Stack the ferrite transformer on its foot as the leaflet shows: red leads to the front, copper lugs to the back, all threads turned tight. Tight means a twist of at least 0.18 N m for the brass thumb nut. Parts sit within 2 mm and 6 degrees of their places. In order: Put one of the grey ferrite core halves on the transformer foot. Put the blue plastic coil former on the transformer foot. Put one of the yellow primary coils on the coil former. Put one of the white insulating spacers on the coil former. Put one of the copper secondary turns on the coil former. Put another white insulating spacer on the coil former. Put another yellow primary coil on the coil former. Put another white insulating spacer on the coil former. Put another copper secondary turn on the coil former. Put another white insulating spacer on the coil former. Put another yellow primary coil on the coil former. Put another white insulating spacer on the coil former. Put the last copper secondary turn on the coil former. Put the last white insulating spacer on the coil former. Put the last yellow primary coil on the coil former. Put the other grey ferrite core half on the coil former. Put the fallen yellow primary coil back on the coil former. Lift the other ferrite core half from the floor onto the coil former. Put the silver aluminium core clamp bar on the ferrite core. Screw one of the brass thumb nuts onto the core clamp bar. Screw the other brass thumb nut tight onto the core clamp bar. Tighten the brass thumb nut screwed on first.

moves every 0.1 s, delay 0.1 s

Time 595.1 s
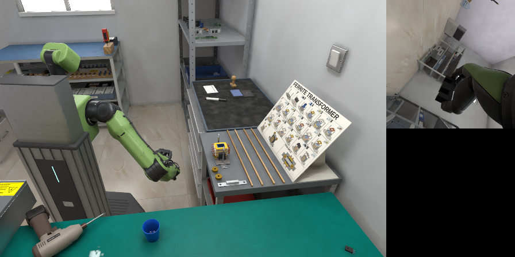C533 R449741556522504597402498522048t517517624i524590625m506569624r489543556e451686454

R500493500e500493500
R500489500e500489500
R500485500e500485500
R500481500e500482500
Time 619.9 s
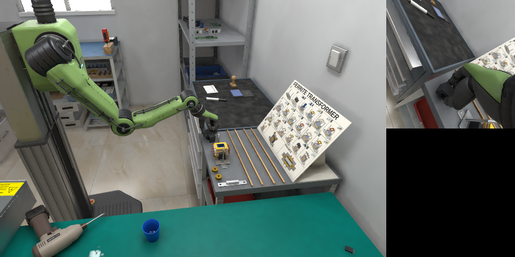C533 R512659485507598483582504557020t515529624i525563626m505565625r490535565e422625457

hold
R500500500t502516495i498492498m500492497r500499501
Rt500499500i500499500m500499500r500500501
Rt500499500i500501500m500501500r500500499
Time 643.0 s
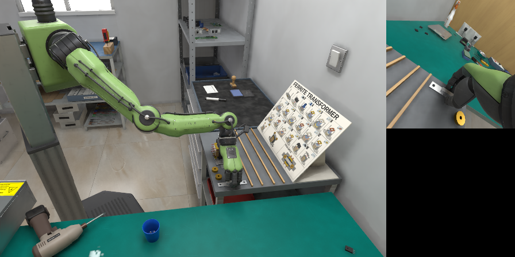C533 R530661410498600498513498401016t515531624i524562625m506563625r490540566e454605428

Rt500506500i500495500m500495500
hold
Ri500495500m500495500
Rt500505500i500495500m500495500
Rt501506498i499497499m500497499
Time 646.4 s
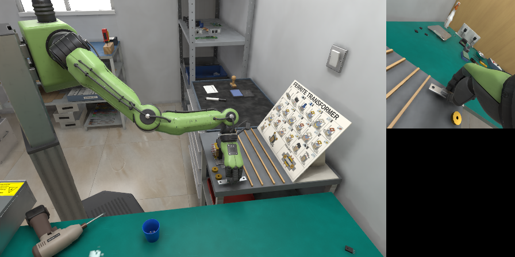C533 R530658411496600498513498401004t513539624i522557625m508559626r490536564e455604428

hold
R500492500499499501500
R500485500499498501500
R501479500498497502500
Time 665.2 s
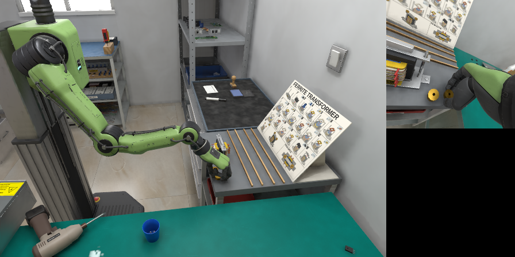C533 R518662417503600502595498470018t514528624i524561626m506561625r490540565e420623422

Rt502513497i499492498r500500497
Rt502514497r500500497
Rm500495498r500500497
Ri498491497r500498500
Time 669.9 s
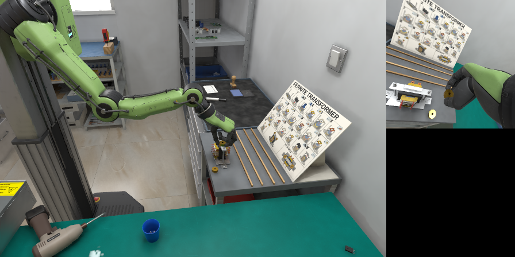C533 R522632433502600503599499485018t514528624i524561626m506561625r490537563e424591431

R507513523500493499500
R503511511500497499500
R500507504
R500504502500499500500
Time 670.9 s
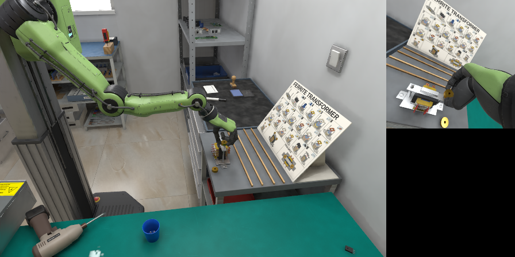C533 R524638440502600503600498492018t514528624i524561626m506561625r490537563e426590435

R500501500502503500500
R501502499504505500500
R500503499503504500500
R500502499
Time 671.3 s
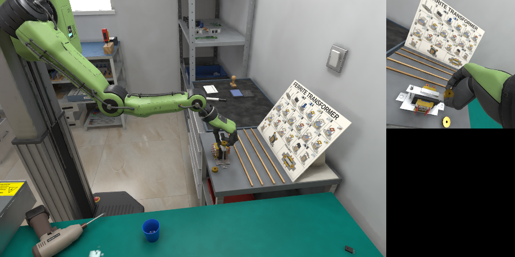C533 R525638440502600506599498487018t514528624i524561626m506561625r490537563e426589434

R500504500
R500505500
R500505500
R500505500
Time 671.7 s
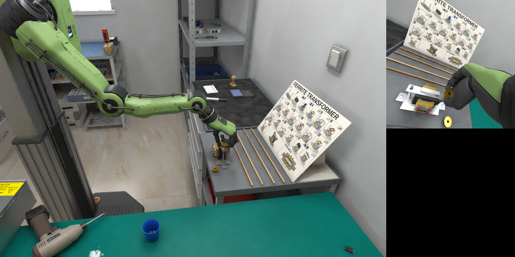C533 R525641440502600507599499487018t514528624i524561626m506561625r490537563e426589434

R500503500
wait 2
R500500500t501510498i499494498m500496499r500499501
Rt500503499i500498499m500499499
Rt500499500i500501500m500501500r500501500
Rt500498500i500502500m500502500r500501499
Rt500497500i500503500m500503500
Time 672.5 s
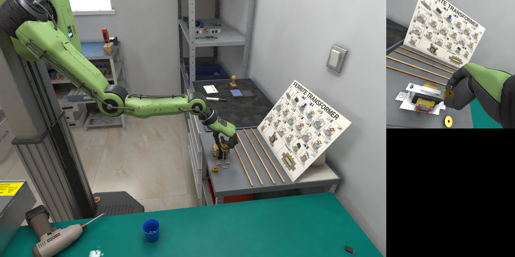C533 R525641439502600507599499487021t514526625i524563626m506562625r490537563e426589434

Rt500496500i500504500m500504500
Rt501496500i500507500m500506500r500501502
Rt501499500r500502503
Rr500502503
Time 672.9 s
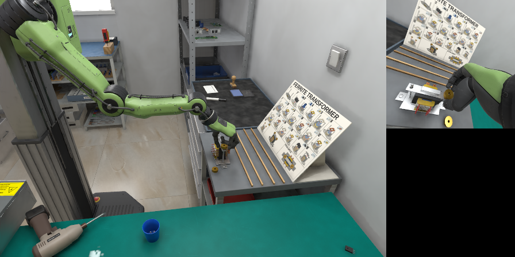C533 R525641439502600507599499487031t515523625i524569626m506568625r490538564e426589434

Ri499500500m500502501r500502502
R499500503
R497500513500496500500m500501500
R494500523500494500500
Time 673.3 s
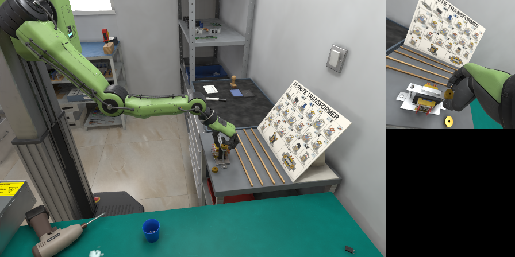C533 R524642442502600507599498489031t515523625i523570626m506570626r490540566e425590436

R491499517500495500500
R489499504
R493500488498501500500
R498500475497503500500
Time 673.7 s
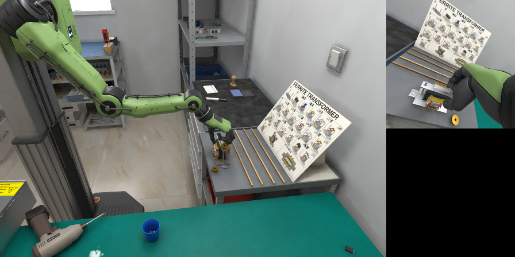C533 R521641445503600506600498493033t515523625i523569626m507574626r490540566e422592437

R500501466496503500500m499496499
R501502466496503500500m498491498
R512502482
R524500504501500500500i500497499m500499500
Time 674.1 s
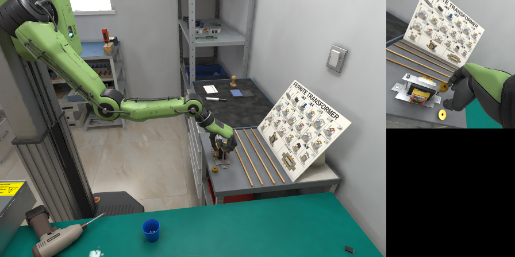C533 R523642433503600501599497490031t515523625i523570626m506569625r490540566e424590432

R517498524503498500500
R500500533504497501500
R484500528504498500500t505503500m500501500
R477498513t506506499
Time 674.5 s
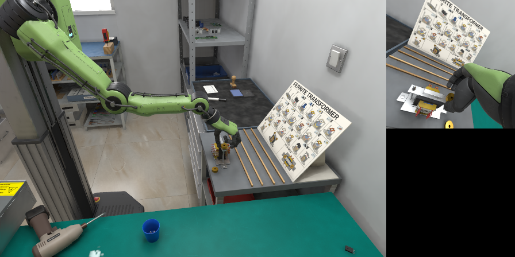C533 R525641445502600506600498493032t514522625i524569625m506569625r490540566e426589437

R483500492499501500500t501502500
R495500477497502500500
R499502467496503500500t499499500m499494499
R501502467496503500500m499491498
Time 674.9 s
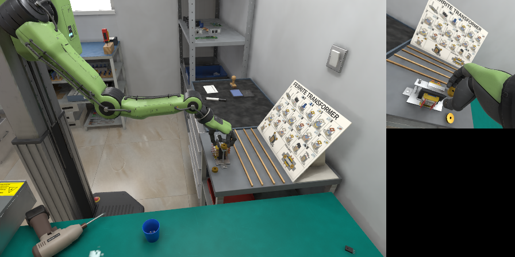C533 R522641439503600503600497491034t515524625i525574626m507573626r490540566e422592434

R512501482498502501500m499495499
R524500503501500500500m500499500
R517499524503498500500m500501500
R500500534504497501500
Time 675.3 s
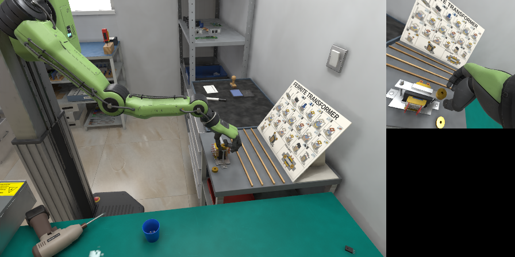C533 R527642438502600503600498490033t510521624i524570625m506569625r490540566e429587434

R484499528503497500500t505503500
R477499513t505505500
R483501492499501500500
R494500477498503500500
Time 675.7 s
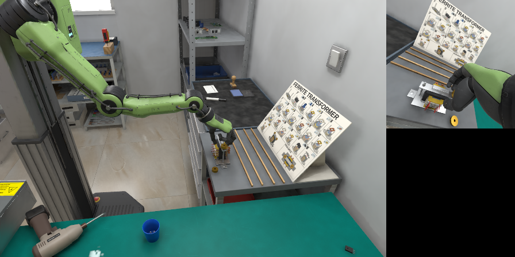C533 R521641445502600506600498493032t515524624i524570625m507572626r490540566e423591437

R499502467496503500500
R501502467496503500500t499500500m498491498
R512501482m499495499
R524499503501500500500i499496500m500499500
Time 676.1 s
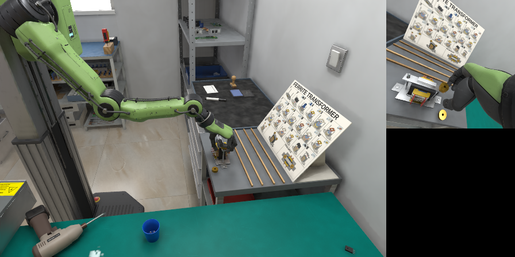C533 R523642433503600501599497489031t515524624i524570625m506569625r490540566e424591432

R517499524503498501500i500499500
R500501534504497501500m500501500
R484500528t506502500i500501500m500501500
R477498513502499499500t507505500
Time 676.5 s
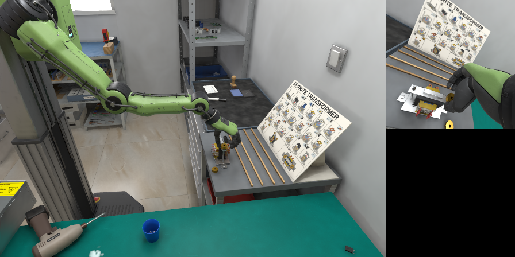C533 R525642444502600506600499493032t514523624i524569625m506569625r490540566e426589437

R483500492499501500500t502501500
R494501477497502500500
R500502467496503500500t499500500m499494499
R501502467496503501500m499490498
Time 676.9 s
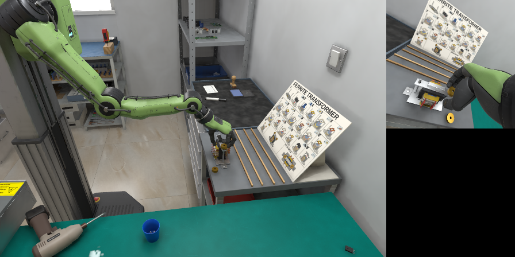C533 R522641438503600503600497491035t516524624i525574626m506573626r490540566e422592434

R512501482498502501500i499495499
R524499504501500500500m500499500
R517499524503498500500m500501500
R501500532503497500500m500502500
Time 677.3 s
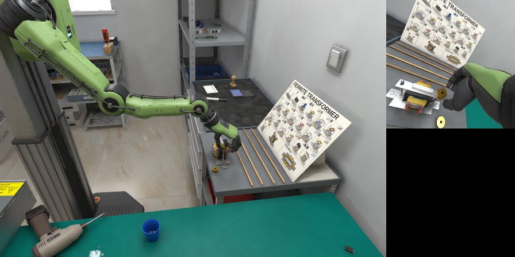C533 R527642438502600503600498490033t510521624i524569625m506569625r490540566e429586434

R492500516
R491499494499501499500t506506499
R494500488t501502500
hold
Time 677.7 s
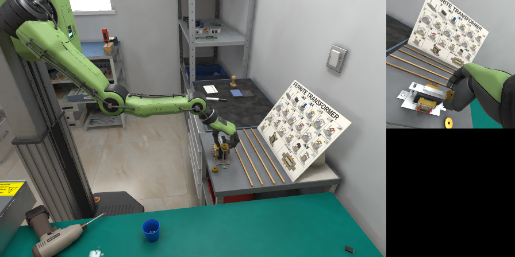C533 R524642440503600504600498491030t516524624i524569625m506570625r490540566e426589435

Rt499499500
hold
R499500501
hold
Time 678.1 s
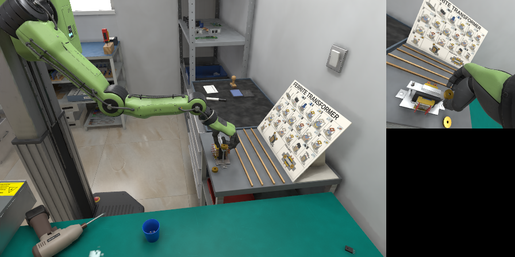C533 R525642440503600504600498491031t515524624i524569625m506570625r490540566e426590435

R498501506501499500500
R496500519502498501500
R493500522503498501500
R490500511501499500500
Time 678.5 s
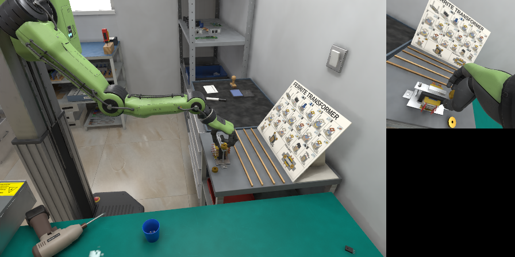C533 R523642446502600506600499493031t515523624i524569625m506570625r490540566e424591437

R490500495499500500500
R495500480498502500500
R499501470496503500500
R500502463495504500500m498493498
